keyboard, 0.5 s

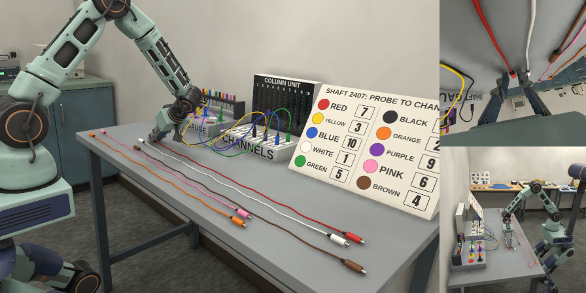R -229 379 1181, -50 64 58, -75 0 -66, 24. Base. Camera 402, 1 33 95, 100 -3 0

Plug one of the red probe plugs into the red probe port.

> w1 x24
